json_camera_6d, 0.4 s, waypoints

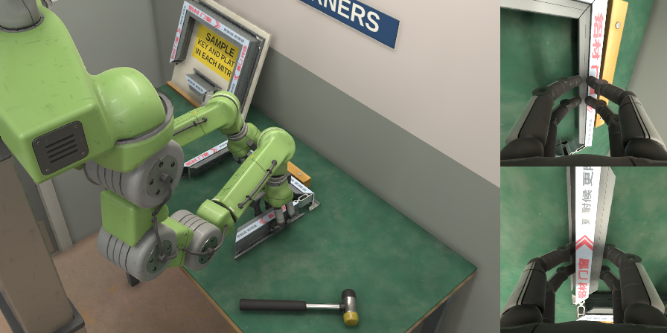R 58 137 1459, 0 73 68, -69 -50 53, 14, tips 19 -14 146, 18 16 145, -18 14 146, -18 -16 146. L 21 -20 1589, 36 47 81, 68 -72 12, 4, tips 19 10 146, 18 -10 146, -18 -10 146, -18 10 147. Base. Camera 1119, 0 -73 -68
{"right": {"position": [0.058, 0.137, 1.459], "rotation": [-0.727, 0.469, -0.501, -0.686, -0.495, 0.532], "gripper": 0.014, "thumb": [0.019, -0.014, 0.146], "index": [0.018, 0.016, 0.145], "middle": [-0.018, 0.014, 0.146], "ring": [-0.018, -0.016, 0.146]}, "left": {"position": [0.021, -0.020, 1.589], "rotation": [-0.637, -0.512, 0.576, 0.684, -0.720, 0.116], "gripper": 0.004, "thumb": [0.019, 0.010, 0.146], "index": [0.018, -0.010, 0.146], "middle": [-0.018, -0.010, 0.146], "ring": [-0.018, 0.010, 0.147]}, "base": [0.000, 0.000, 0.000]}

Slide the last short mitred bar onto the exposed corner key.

{"right": {"position": [0.069, 0.135, 1.469], "rotation": [-0.724, 0.474, -0.500, -0.689, -0.493, 0.530], "gripper": 0.000, "thumb": [0.018, 0.011, 0.132], "index": [0.018, -0.018, 0.125], "middle": [-0.018, -0.022, 0.124], "ring": [-0.018, 0.020, 0.126]}, "left": {"position": [0.020, -0.005, 1.603], "rotation": [-0.637, -0.522, 0.567, 0.696, -0.705, 0.134], "gripper": 0.004, "thumb": [0.019, 0.011, 0.146], "index": [0.018, -0.010, 0.147], "middle": [-0.018, -0.011, 0.147], "ring": [-0.018, 0.020, 0.151]}, "base": [0.000, 0.000, 0.000]}
